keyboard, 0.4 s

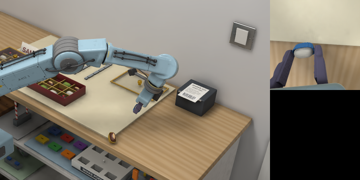R 92 901 1331, -35 92 17, 36 -3 93, 41. Camera 1850, 4 54 84, 100 -8 0

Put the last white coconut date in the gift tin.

> a66 r13 w37 k2 q15 l7 x1
